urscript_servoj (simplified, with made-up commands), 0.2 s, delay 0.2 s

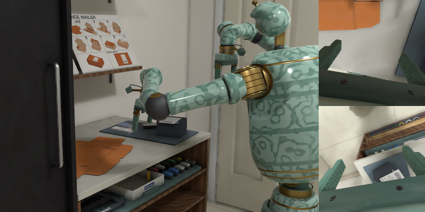R joints 131 17 -86 115 -95 109 -116, 349 -17 289, 0 0 -100, 0 100 0, 110. L joints 78 48 -61 102 103 -113 -84, 572 262 113, 25 -2 -97, 21 -98 7, 110. Torso joints 240. Base. Camera -584 1465 544, 65 -73 -21, -75 -66 1
right: servoj([2.2791, 0.2969, -1.5008, 2.0011, -1.6647, 1.8970, -2.0319])
right: rq_move(0)
left: servoj([1.3587, 0.8371, -1.0624, 1.7757, 1.8006, -1.9774, -1.4578])
left: rq_move(0)
set_torso([0.240])
set_base([0.000, 0.000, 0.0000])

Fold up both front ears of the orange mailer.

right: servoj([2.2794, 0.2979, -1.5005, 2.0021, -1.6643, 1.8974, -2.0320])
left: servoj([1.3596, 0.8368, -1.0627, 1.7764, 1.8016, -1.9781, -1.4562])
set_base([0.032, 0.039, 0.0823])
